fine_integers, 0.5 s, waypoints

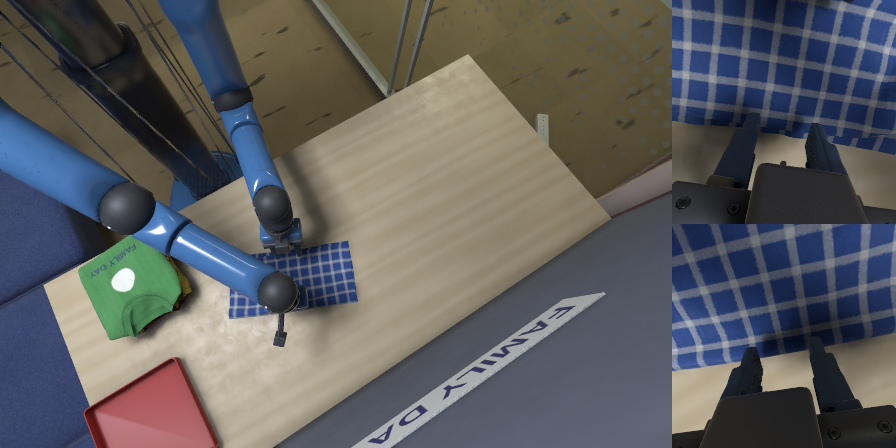R 593 73 43, 2 0 -100, 43 91 1, 46. L 473 132 47, 22 -10 -97, -42 -91 0, 46. Base. Camera 721 128 993, -25 15 -96, 54 84 0
59307,7310,4281,6799,30468,15,4583,47305,13226,4731,29962,-6666,3661,4578,0,0,0

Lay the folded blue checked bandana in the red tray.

59327,7315,3145,6798,30466,16,4582,47325,13231,3597,29938,-6741,3781,4578,-34,-63,1
